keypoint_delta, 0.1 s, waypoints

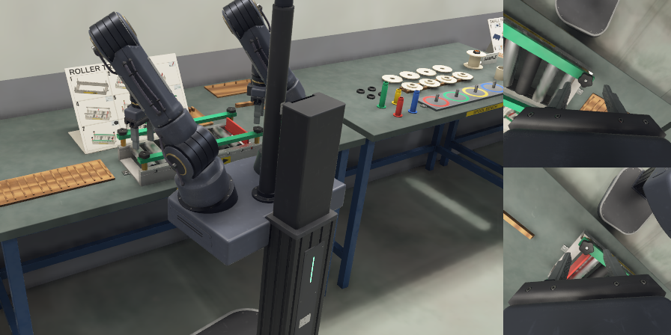R 75 822 1814, 0 100 0, -20 0 -98, 60. L -284 823 1585, 0 100 0, -50 0 -87, 60. Base. Camera 981, 3 49 87, 100 -6 0

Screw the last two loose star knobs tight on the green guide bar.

R506449503499500499500500499 L498449493499500500498499500 B500500500
